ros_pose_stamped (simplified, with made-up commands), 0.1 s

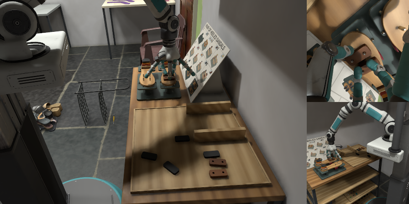R 596 219 907, 0 0 -100, 22 97 0, 35, tips 0 -26 147, 112 -36 130, 15 21 147, -15 21 146, -112 -36 130. Base. Camera 297 -762 1442, 17 81 -56, 97 -24 -4
pose: {position: {x: 0.5957, y: 0.2192, z: 0.9071}, orientation: {x: 0.113, y: 0.994, z: 0.000, w: 0.000}}
gripper: {position: 0.0353}
thumb: {thumb_x: 0.0000, thumb_y: -0.0257, thumb_z: 0.1466}
index: {index_x: 0.1117, index_y: -0.0362, index_z: 0.1301}
middle: {middle_x: 0.0151, middle_y: 0.0206, middle_z: 0.1466}
ring: {ring_x: -0.0151, ring_y: 0.0209, ring_z: 0.1465}
little: {little_x: -0.1123, little_y: -0.0365, little_z: 0.1295}
base: {forward: 0.0000, left: 0.0000, turn_left: 0.000}

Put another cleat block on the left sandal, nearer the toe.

pose: {position: {x: 0.5974, y: 0.1975, z: 0.9219}, orientation: {x: 0.178, y: 0.984, z: 0.002, w: -0.006}}
gripper: {position: 0.0430}
thumb: {thumb_x: 0.0000, thumb_y: -0.0307, thumb_z: 0.1466}
index: {index_x: 0.1127, index_y: -0.0362, index_z: 0.1291}
middle: {middle_x: 0.0181, middle_y: 0.0246, middle_z: 0.1467}
ring: {ring_x: -0.0181, ring_y: 0.0249, ring_z: 0.1465}
little: {little_x: -0.1122, little_y: -0.0366, little_z: 0.1294}
base: {forward: 0.0001, left: 0.0000, turn_left: 0.000}
